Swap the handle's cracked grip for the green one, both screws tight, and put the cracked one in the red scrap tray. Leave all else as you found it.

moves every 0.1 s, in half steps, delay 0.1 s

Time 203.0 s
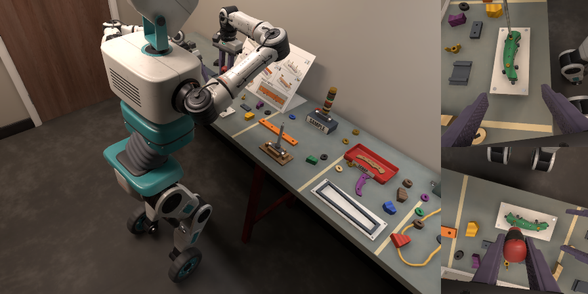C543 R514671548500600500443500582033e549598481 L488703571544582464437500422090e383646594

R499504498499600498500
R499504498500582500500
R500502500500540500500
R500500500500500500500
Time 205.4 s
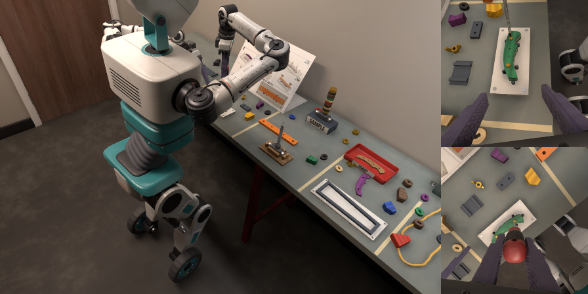C543 R513669548500600500496500400033e552611484 L488703571545582464437500422090e383646594

R502500499498392501500
R502500499500392500500
R500500497500392500500
R502498499500394500500
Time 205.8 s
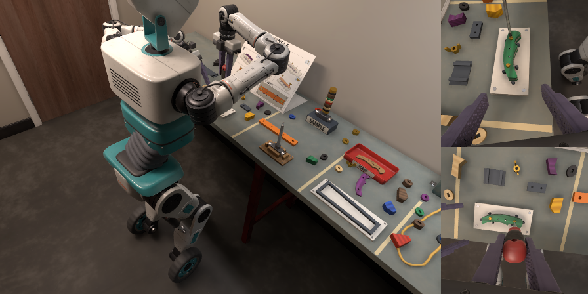C543 R514669548500600500571500429033e553614485 L488703571544582464437500422090e383646594

R502500499500406500500e502504499
R500500500500424500500
R500498500502458499500
R500500500502486499500
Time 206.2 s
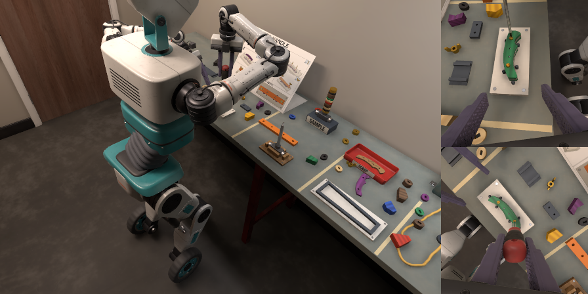C543 R514669547500600500600500492033e553616485 L488703571544582464437500422090e383646594

hold
hold
R500504500
R500508500
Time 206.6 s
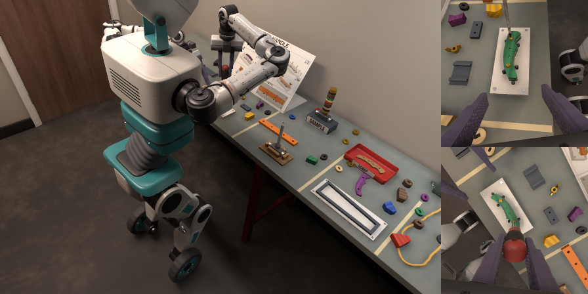C543 R514669547500600500600500499033e553616485 L488703571544582464437500422090e383646594

R500510500
R500510500500504500500
R501508502500526500500
R501508502500554500500
